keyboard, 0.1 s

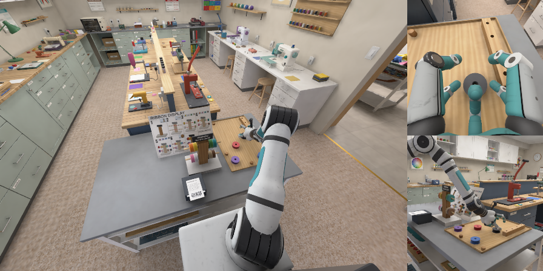R 327 791 812, -9 64 76, 65 62 -44, 60, tips 0 -53 147, 50 -17 147, 24 33 147, 13 -17 94, -38 -12 147. Base. Camera 844, 0 71 70, 100 0 0

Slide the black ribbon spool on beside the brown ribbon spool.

> f6
